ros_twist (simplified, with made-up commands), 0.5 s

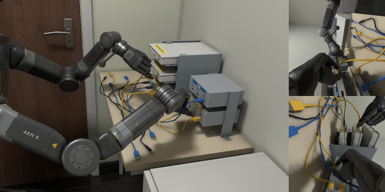R 747 -123 76, 76 6 -64, -1 100 8, 2, tips 14 34 125, 16 58 126, 7 45 62, -10 43 56, -22 42 50. L 648 55 160, 78 -9 -62, 2 99 -12, 2, tips 16 -35 125, 19 -59 127, 7 -45 63, -10 -43 56, -22 -42 51. Base. Camera 331 -893 576, 27 85 -46, 96 -28 4

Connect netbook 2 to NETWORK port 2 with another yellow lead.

right_twist: {linear: {x: 0.001, y: 0.000, z: -0.001}, angular: {x: 0.00, y: 0.00, z: 0.00}}
right_gripper: {position: 0.000}
right_thumb: {thumb_x: 0.003, thumb_y: 0.014, thumb_z: -0.006}
right_index: {index_x: 0.004, index_y: -0.014, index_z: -0.008}
right_middle: {middle_x: 0.000, middle_y: 0.000, middle_z: 0.000}
right_ring: {ring_x: 0.000, ring_y: 0.000, ring_z: 0.000}
right_little: {little_x: 0.000, little_y: 0.000, little_z: 0.000}
left_twist: {linear: {x: 0.002, y: 0.001, z: -0.002}, angular: {x: 0.00, y: 0.00, z: 0.00}}
left_gripper: {position: 0.000}
left_thumb: {thumb_x: 0.001, thumb_y: -0.005, thumb_z: -0.003}
left_index: {index_x: 0.002, index_y: 0.007, index_z: -0.004}
left_middle: {middle_x: 0.000, middle_y: 0.000, middle_z: 0.000}
left_ring: {ring_x: 0.000, ring_y: 0.000, ring_z: 0.000}
left_little: {little_x: 0.000, little_y: 0.000, little_z: 0.000}
cmd_vel: {linear: {x: 0.000, y: 0.000}, angular: {z: 0.000}}
